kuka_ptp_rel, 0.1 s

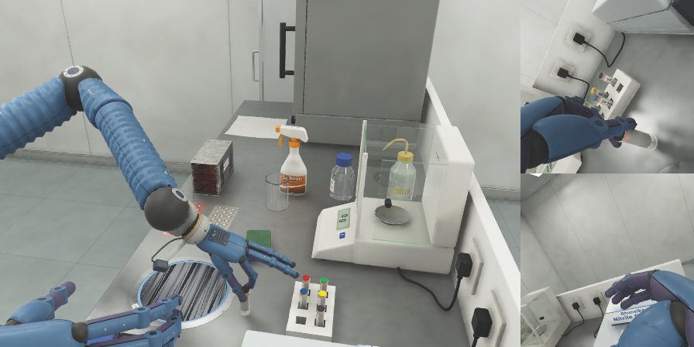R joints 151 38 -136 112 3 -11 -161, 760 -21 380, 17 93 -34, 98 -15 9, 116, tips 15 -27 139, 23 111 142, 6 111 142, -11 111 137. L joints -49 124 49 111 54 -58 61, 784 391 62, 14 27 -95, -99 5 -13, 37, tips 56 -66 134, 23 -64 142, 4 -172 117, -18 -163 112. Torso joints 254. Camera 991 -362 729, -18 87 -46, 98 20 -1

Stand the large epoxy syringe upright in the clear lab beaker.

L: PTP_REL {A1 0.36, A2 -0.09, A3 0.01, A4 -0.03, A5 0.41, A6 -0.08, A7 -0.39}
L: GRIP(34.7)
